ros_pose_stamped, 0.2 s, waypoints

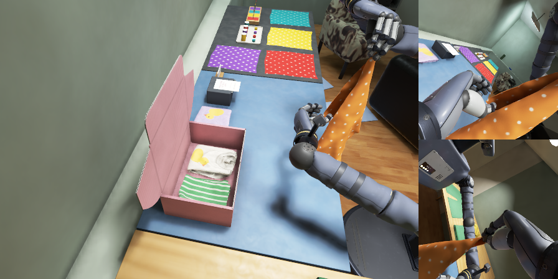R 514 -35 1242, -1 61 -79, -69 57 45, 0, tips 15 42 124, 22 49 125, 8 51 127, -13 47 121, -28 50 110. L 580 -39 1032, -73 -66 -15, -67 74 0, 27, tips 15 -26 125, 21 -68 125, 4 -68 125, -12 -69 122, -28 -71 109. Base. Camera 812 648 1588, 14 -66 -73, -98 -19 -1
right_pose: {position: {x: 0.5140, y: -0.0350, z: 1.2423}, orientation: {x: -0.351, y: 0.879, z: 0.301, w: 0.113}}
right_gripper: {position: 0.0000}
right_thumb: {thumb_x: 0.0147, thumb_y: 0.0424, thumb_z: 0.1245}
right_index: {index_x: 0.0218, index_y: 0.0492, index_z: 0.1253}
right_middle: {middle_x: 0.0083, middle_y: 0.0510, middle_z: 0.1268}
right_ring: {ring_x: -0.0126, ring_y: 0.0471, ring_z: 0.1214}
right_little: {little_x: -0.0279, little_y: 0.0495, little_z: 0.1096}
left_pose: {position: {x: 0.5796, y: -0.0387, z: 1.0318}, orientation: {x: 0.274, y: -0.706, z: 0.234, w: 0.609}}
left_gripper: {position: 0.0265}
left_thumb: {thumb_x: 0.0146, thumb_y: -0.0262, thumb_z: 0.1245}
left_index: {index_x: 0.0209, index_y: -0.0677, index_z: 0.1253}
left_middle: {middle_x: 0.0040, middle_y: -0.0678, middle_z: 0.1250}
left_ring: {ring_x: -0.0121, ring_y: -0.0686, ring_z: 0.1216}
left_little: {little_x: -0.0278, little_y: -0.0709, little_z: 0.1089}
base: {forward: 0.0000, left: 0.0000, turn_left: 0.000}

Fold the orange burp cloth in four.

right_pose: {position: {x: 0.5141, y: -0.0350, z: 1.2423}, orientation: {x: -0.351, y: 0.879, z: 0.301, w: 0.113}}
right_thumb: {thumb_x: 0.0203, thumb_y: 0.0804, thumb_z: 0.1015}
right_index: {index_x: 0.0182, index_y: 0.0266, index_z: 0.1136}
right_middle: {middle_x: 0.0048, middle_y: 0.0381, middle_z: 0.1194}
right_ring: {ring_x: -0.0126, ring_y: 0.0474, ring_z: 0.1211}
left_pose: {position: {x: 0.5701, y: -0.0470, z: 1.0298}, orientation: {x: 0.267, y: -0.705, z: 0.233, w: 0.614}}
left_gripper: {position: 0.0267}
left_thumb: {thumb_x: 0.0145, thumb_y: -0.0259, thumb_z: 0.1246}
left_index: {index_x: 0.0209, index_y: -0.0683, index_z: 0.1250}
left_middle: {middle_x: 0.0040, middle_y: -0.0674, middle_z: 0.1250}
left_ring: {ring_x: -0.0122, ring_y: -0.0685, ring_z: 0.1216}
left_little: {little_x: -0.0278, little_y: -0.0707, little_z: 0.1089}
base: {forward: -0.0002, left: 0.0000, turn_left: 0.000}
